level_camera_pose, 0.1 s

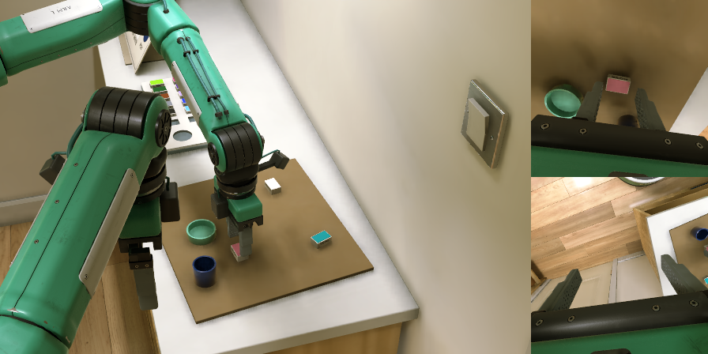R -150 647 650, 0 100 0, -13 0 99, 110. L -55 926 990, 0 100 0, 42 0 -91, 45. Camera 974, -1 62 79, 100 1 0
R463662412500600500487500599110 L486731498500600500542500409045

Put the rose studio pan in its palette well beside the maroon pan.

L486732498
